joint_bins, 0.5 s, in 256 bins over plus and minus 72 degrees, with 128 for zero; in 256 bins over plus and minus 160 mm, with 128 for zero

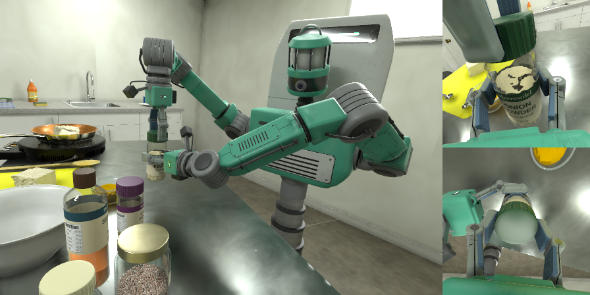R joints 138 33 57 89 -51 -89 -117, 510 -251 202, 0 0 -100, -32 -95 0, 53. L joints 117 -10 47 75 82 -40 43, 511 -261 139, -3 -100 -9, -100 3 0, 52. Torso joints 226. Base. Camera 942 285 356, -78 -56 -26, -60 79 9

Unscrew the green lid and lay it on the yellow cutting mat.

128 127 128 126 129 127 126 97 128 128 128 128 128 128 128 94 128 128 128 128
